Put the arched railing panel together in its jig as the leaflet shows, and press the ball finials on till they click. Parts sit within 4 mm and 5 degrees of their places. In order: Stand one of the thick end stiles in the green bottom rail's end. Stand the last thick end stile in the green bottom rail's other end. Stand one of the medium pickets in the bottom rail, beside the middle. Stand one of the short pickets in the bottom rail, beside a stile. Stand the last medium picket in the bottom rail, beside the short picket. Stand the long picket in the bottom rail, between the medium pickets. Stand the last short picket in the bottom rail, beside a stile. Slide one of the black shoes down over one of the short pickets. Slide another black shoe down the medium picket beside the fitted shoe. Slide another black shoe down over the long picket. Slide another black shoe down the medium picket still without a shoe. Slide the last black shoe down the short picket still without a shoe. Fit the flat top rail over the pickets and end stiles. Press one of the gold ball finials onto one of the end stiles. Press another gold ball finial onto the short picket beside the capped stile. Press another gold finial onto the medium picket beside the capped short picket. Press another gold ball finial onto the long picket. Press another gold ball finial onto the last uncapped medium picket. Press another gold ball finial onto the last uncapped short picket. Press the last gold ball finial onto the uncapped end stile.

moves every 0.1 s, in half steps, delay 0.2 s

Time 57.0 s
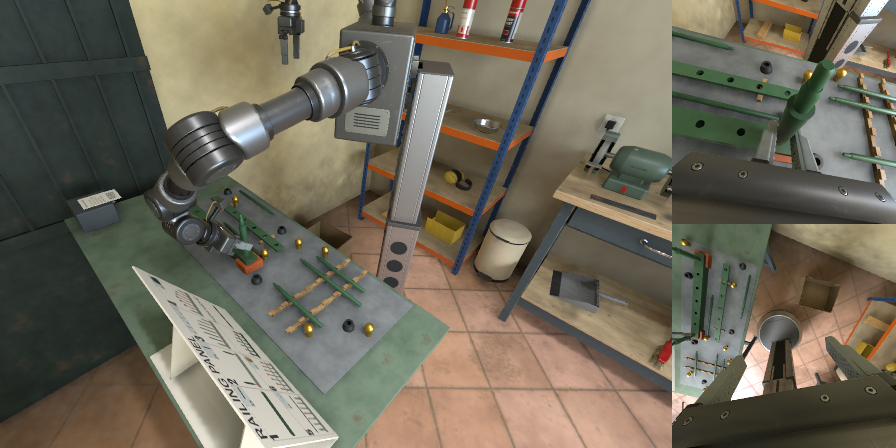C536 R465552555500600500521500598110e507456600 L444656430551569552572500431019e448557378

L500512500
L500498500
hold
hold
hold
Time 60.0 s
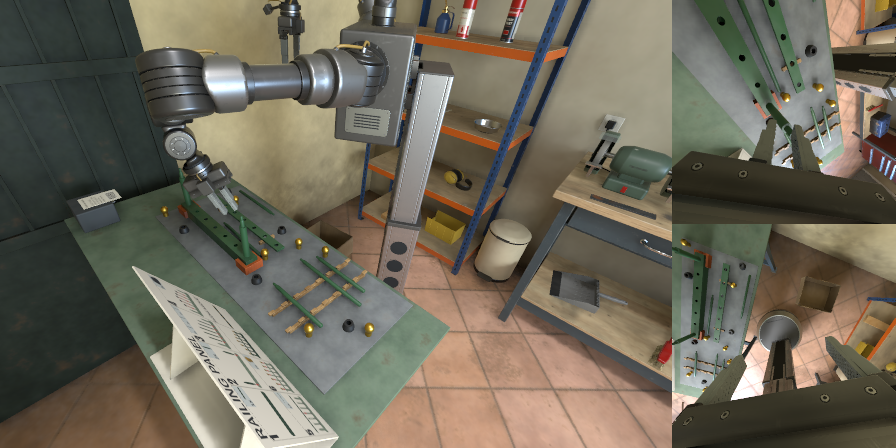C536 R465552555500600500521500598110e507456600 L434629435540592503590460517022e436535389

L490582570455460515500e446540645
L489580566455460518500e462552642
L493578556462464517500e477566626
L497570545468472515500
L503554521482484510500
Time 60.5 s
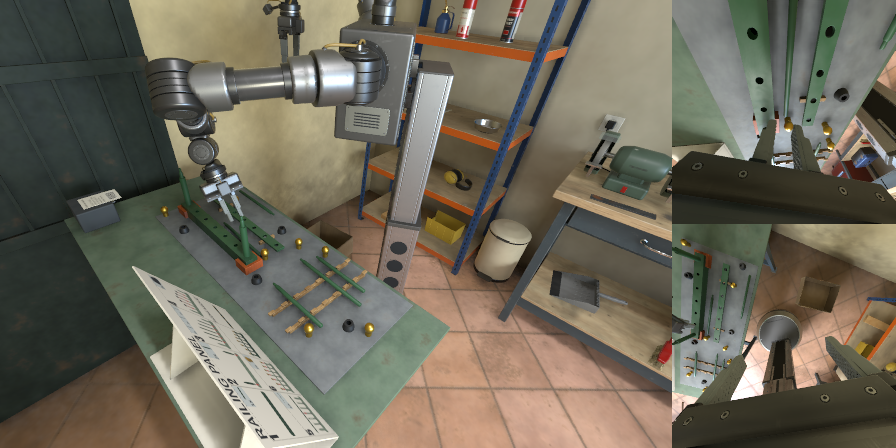C536 R465552555500600500521500598110e507455600 L432648451534592479579484559022e423546421

L507542505
L505524493498498501500
L502510496
hold
hold
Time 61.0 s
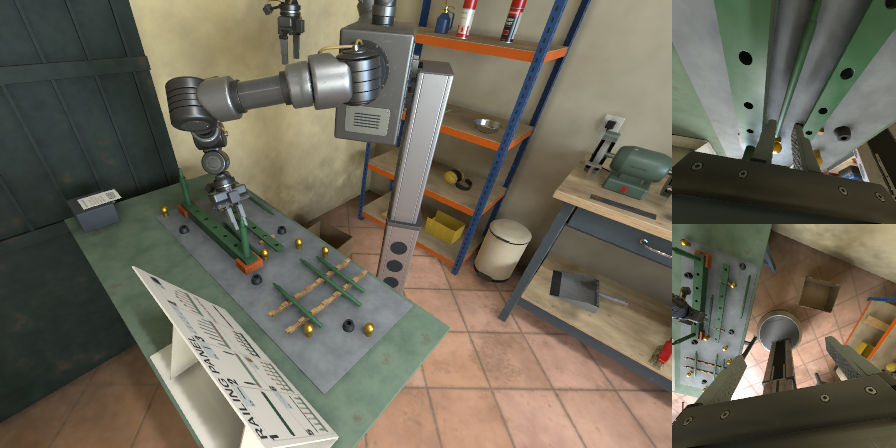C536 R465552555500600500521500598110e507455600 L432661457531590469571500570022e422557435

hold
hold
L505516496
L508534491
L512548487
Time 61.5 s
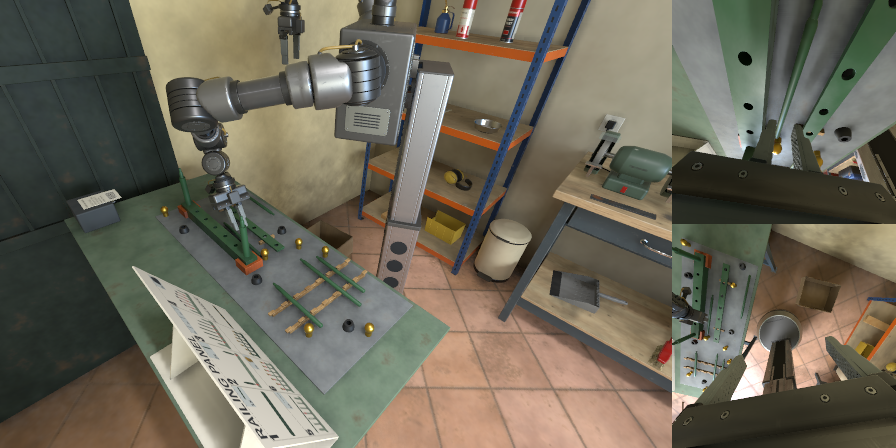C536 R465552555500600500521500598110e507455600 L432661457531590469571500570022e422557436

L514550485
L512542489
L509530492
L505516496
hold
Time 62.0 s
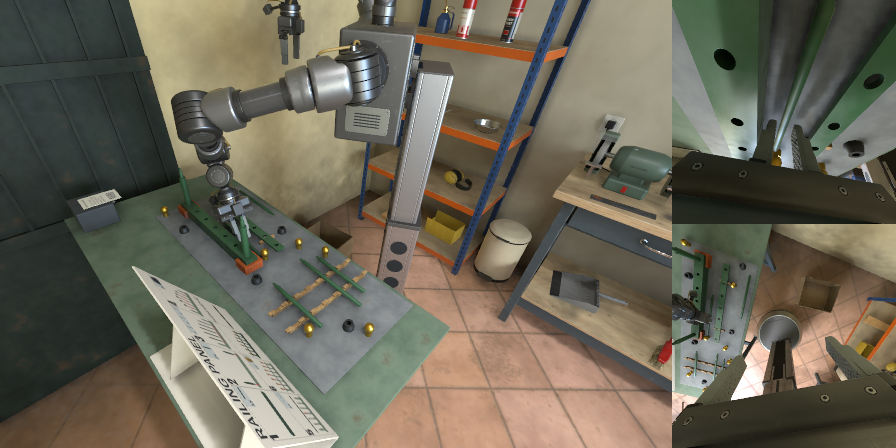C536 R465552555500600500521500598110e507455600 L435671454531590469571500570022e424565435

hold
L500500500501500502478
hold
hold
hold
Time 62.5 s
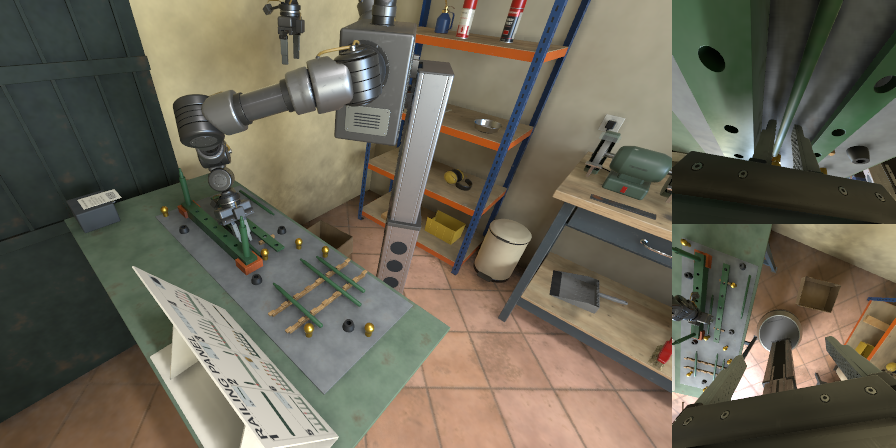C536 R465552555500600500521500598110e507455600 L435673454531590469571500570022e424566435

hold
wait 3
L500478503
L497454505500502500500
L492428509510506499500
L494418511521510497500e491428444
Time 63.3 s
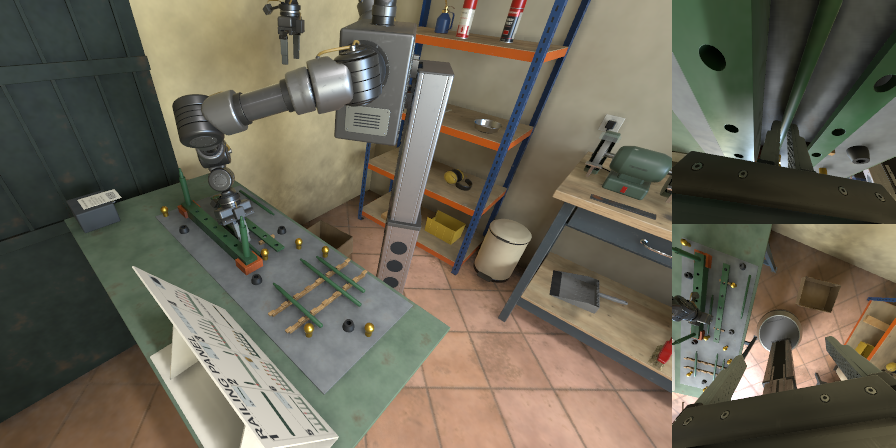C536 R465552555500600500521500598110e507456600 L435672454531590469571500570011e424565434

L495426512536514495500
L499444511544518496500
L499460508547520496500
L497466505550522499500
L493468504548522500500
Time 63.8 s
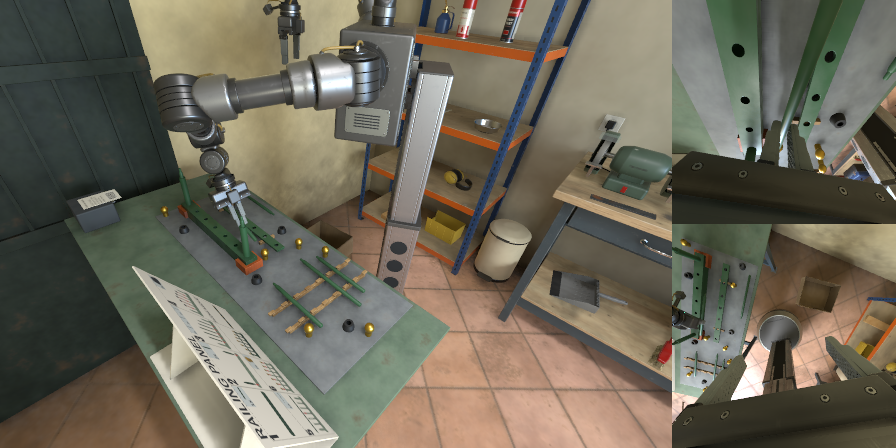C536 R465552556500600500521500598110e507456600 L434657456530594482576488563011e423552420

L491470502548522503500
L489472499548520506500
L489472496549520508500
L486472493549520508500e548492424
L485470492548520509500
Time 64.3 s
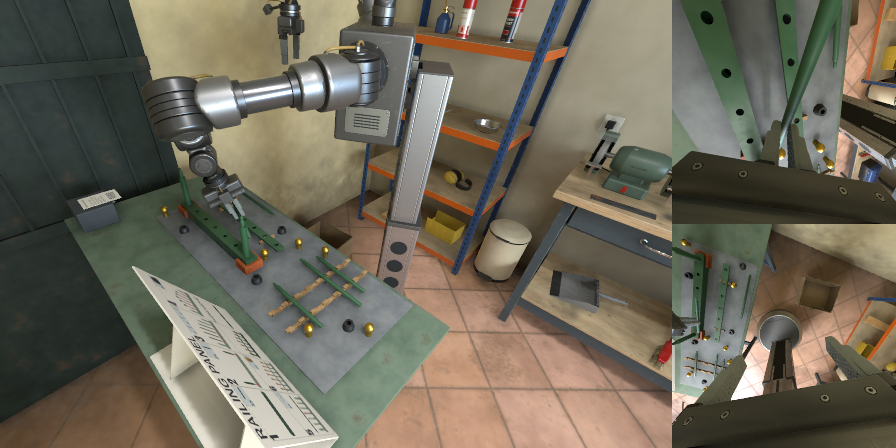C536 R465552555500600500521500598110e507456600 L432649457529594515586467538011e432548397

L484470490547518512500
L484472490547518514500
L484472490549516516500
L481472490549516516500
L482472489547516517500
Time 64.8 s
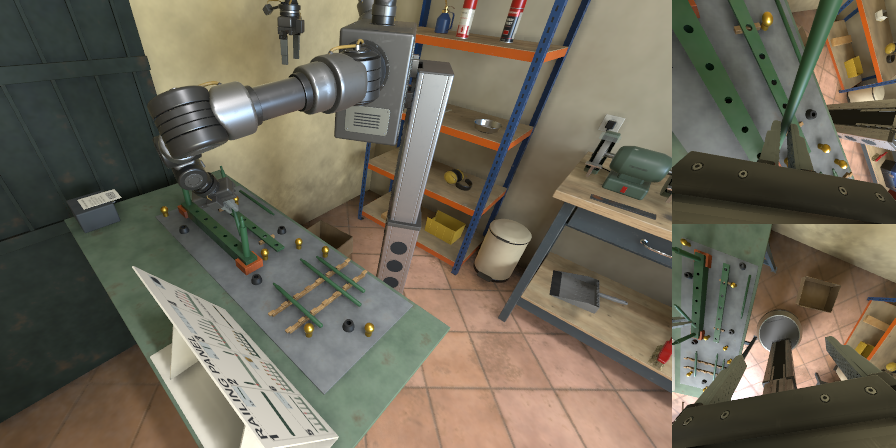C536 R465552555500600500521500598110e507455600 L429641455527582550594466506011e443548381

L481474487547514520500
L481480487547512520500
L480484486545510521500
L481494487541508520500
L485506486536506517500
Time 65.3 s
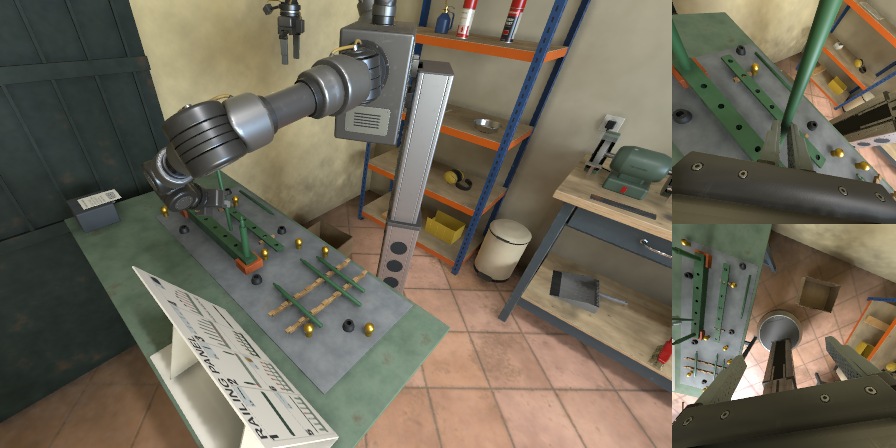C536 R465552555500600500521500598110e507455600 L424635453524560576597483483011e452551373

L492522491522504510500
L495532497511502506500
L498524501
hold
hold
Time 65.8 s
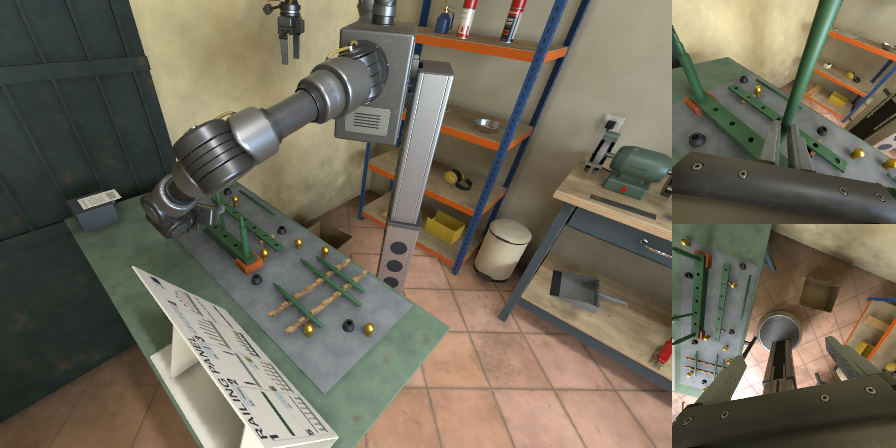C536 R465552555500600500521500598110e507455600 L421638450522543588597500476011e453559373

hold
hold
L500502500
L500506500
L500510500
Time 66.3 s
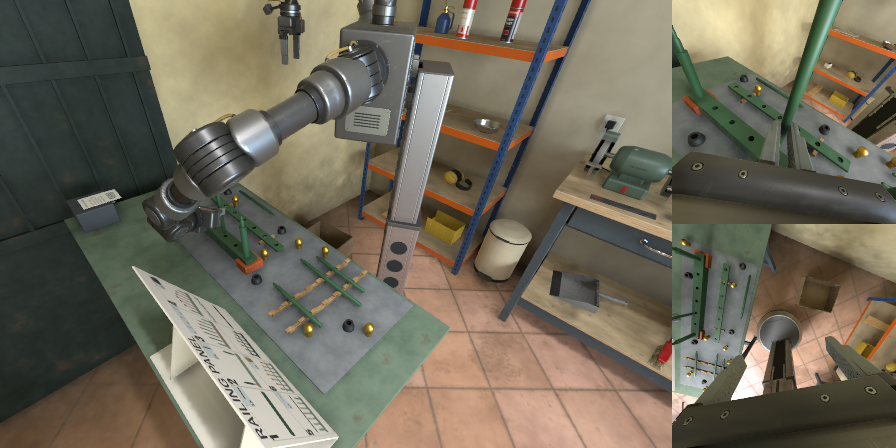C536 R465552555500600500521500598110e507455600 L421639450522543588597500476011e453559373

L500512500
L500512500
L500512500
L500512500
L500512500
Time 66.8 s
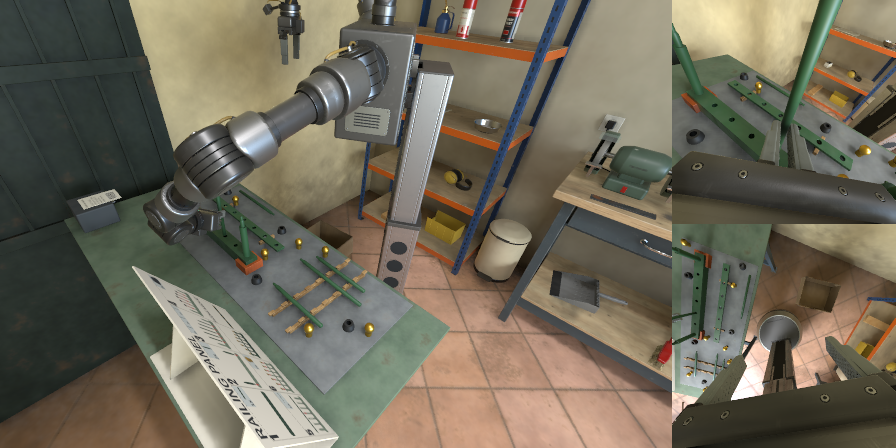C536 R465552555500600500521500598110e507455600 L421642450522543588597500476011e453561374

L501510502
L500510500
L502512499
L502512499
L500512500
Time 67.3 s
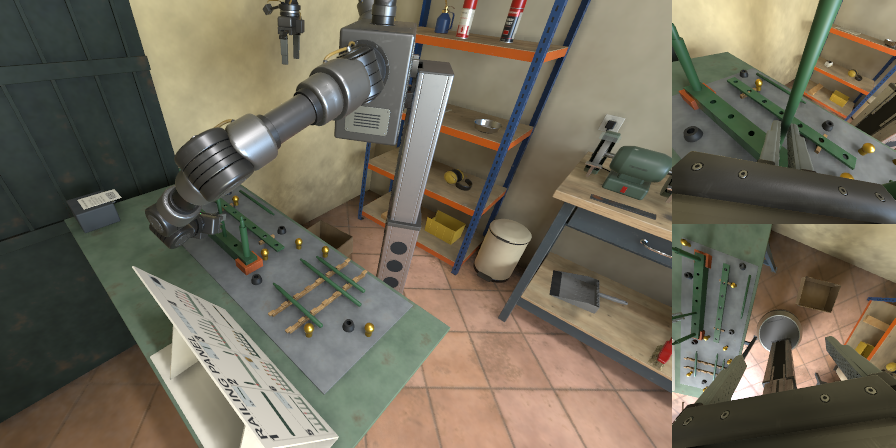C536 R465552555500600500521500598110e507455600 L421645450522543588597500476011e452563376

L500512500
L500512500
L500512500
L500512500
L500512500
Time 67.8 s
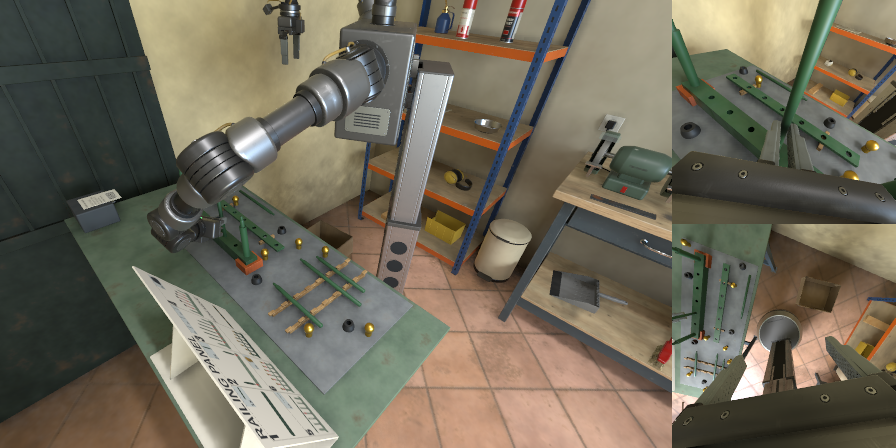C536 R465552555500600500521500598110e507455600 L421648450522543588597500476011e452565377

L500510500
L500510500
L500512500
L500512500
L500512500
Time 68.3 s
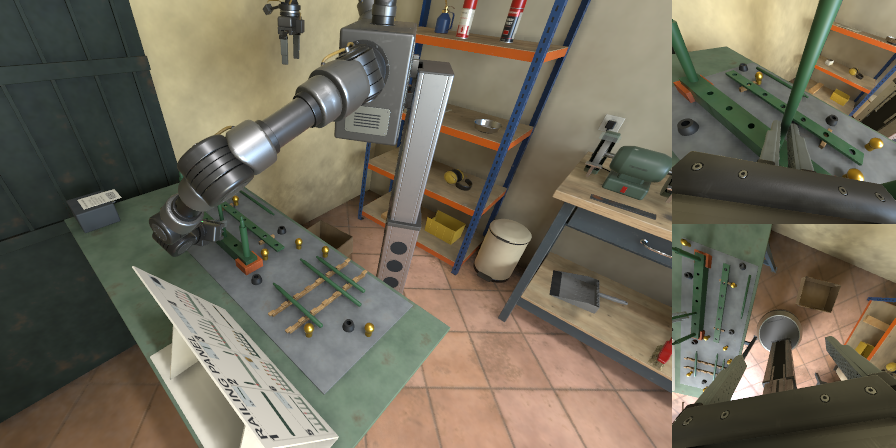C536 R465552555500600500521500598110e507455600 L421651450522543588597500476011e451567378

L500500500500500500500
hold
hold
hold
hold
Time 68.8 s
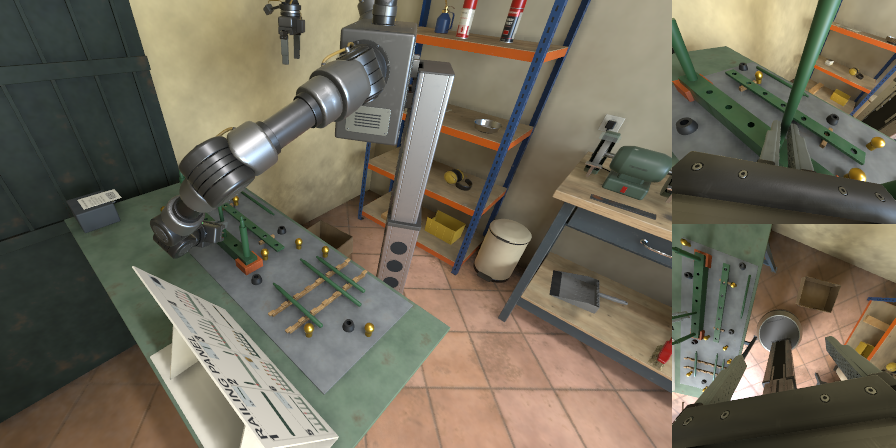C536 R465552555500600500521500598110e507455600 L421652450522543588597500475011e451568379

hold
L500500500498500501513
hold
hold
hold
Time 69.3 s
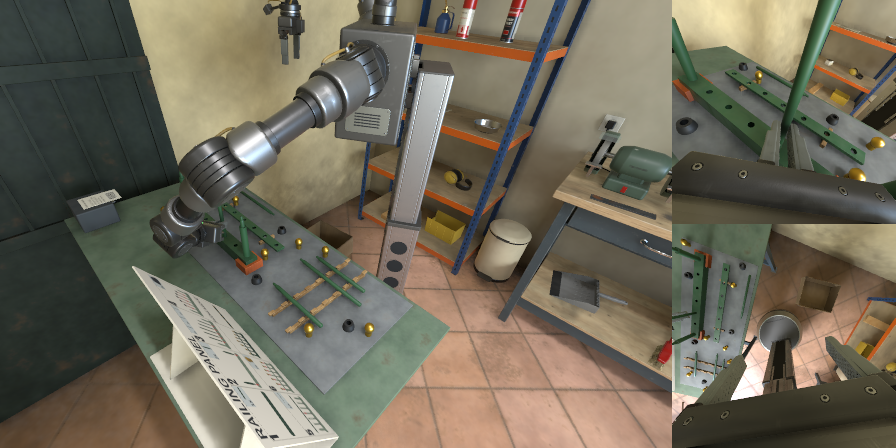C536 R465552555500600500521500598110e507455600 L421652450522543588597500475011e451568379

hold
hold
hold
L498492486
L494482468499498498500
